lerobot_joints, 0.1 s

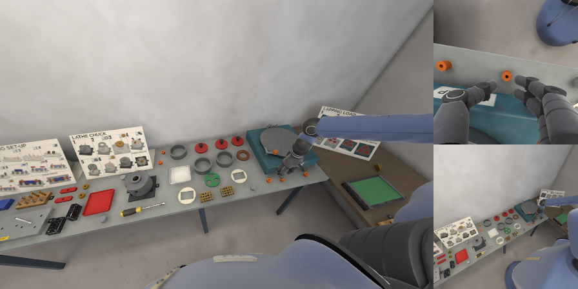R joints 97 77 -126 116 -63 -12 30, 526 -545 74, 0 -1 -100, -11 99 -1, 32, tips 0 -28 176, 15 26 179, -15 26 178. Torso joints 837. Base. Head -12 46. Camera 133 -27 849, 68 -14 -72, -21 -98 -1
{"j1.pos": 96.5, "j2.pos": 76.6, "j3.pos": -125.7, "j4.pos": 116.1, "j5.pos": -63.0, "j6.pos": -11.8, "j7.pos": 30.1, "grip.pos": 21, "thumb_x.pos": 0.0, "thumb_y.pos": -28.0, "thumb_z.pos": 176.5, "index_x.pos": 15.2, "index_y.pos": 26.1, "index_z.pos": 178.6, "middle_x.pos": -15.2, "middle_y.pos": 26.2, "middle_z.pos": 177.9, "t1.pos": 836.5, "forward.pos": 0.0, "left.pos": 0.0, "turn_left.pos": 0.0, "pan.pos": -12.1, "tilt.pos": 46.0}

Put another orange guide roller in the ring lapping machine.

{"j1.pos": 94.0, "j2.pos": 76.8, "j3.pos": -124.4, "j4.pos": 115.7, "j5.pos": -61.8, "j6.pos": -12.7, "j7.pos": 29.4, "grip.pos": 21, "thumb_x.pos": 0.0, "thumb_y.pos": -27.6, "thumb_z.pos": 176.4, "index_x.pos": 15.2, "index_y.pos": 26.3, "index_z.pos": 178.5, "middle_x.pos": -15.2, "middle_y.pos": 26.4, "middle_z.pos": 177.8, "t1.pos": 835.0, "forward.pos": -0.1, "left.pos": 0.0, "turn_left.pos": 0.0, "pan.pos": -11.9, "tilt.pos": 46.1}
